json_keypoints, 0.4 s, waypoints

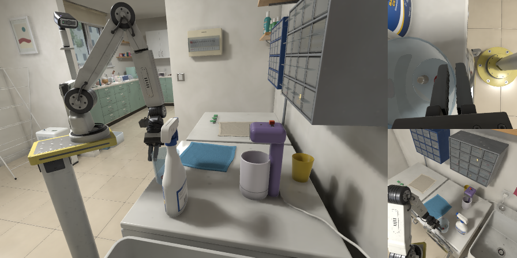R 283 -176 94, -41 -54 -73, -80 60 0, 8. Camera 92 -811 424, 48 81 -33, 85 -52 -5
{"arm": {"points": [332.0, -110.7, 181.9, 293.9, -184.4, 94.2, 271.7, -167.7, 94.1]}}

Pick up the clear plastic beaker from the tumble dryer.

{"arm": {"points": [356.8, -115.9, 212.1, 320.1, -193.4, 127.5, 302.8, -183.4, 128.2]}}
